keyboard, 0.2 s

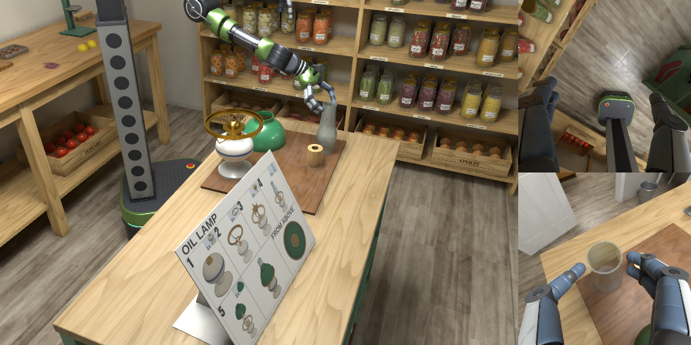R 237 697 1408, 50 64 -58, -76 1 -65, 58, tips 0 -36 145, 12 39 146, -12 39 147. L 141 630 2327, 4 100 1, 23 0 -97, 126, tips 0 75 145, 12 -74 147, -12 -74 147. Base. Camera 886, 0 57 82, 100 0 0

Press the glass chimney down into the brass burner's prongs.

R> d3 f5 s5 z8 thumb 0 -3 0 middle 0 1 0
